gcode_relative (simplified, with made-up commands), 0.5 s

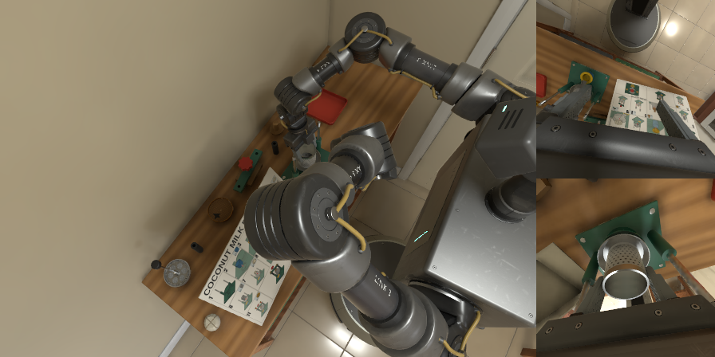R 521 -142 982, -25 5 -97, -21 -98 0, 65. L 325 25 1206, 0 0 -100, -10 100 0, 110. Base. Camera 256 344 1993, 30 -30 -91, -86 -50 -11

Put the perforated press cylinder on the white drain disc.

T1 G91 G1 X-0.4 Y0.5 Z-7.8 A0.0 B0.0 C0.0 S78.1
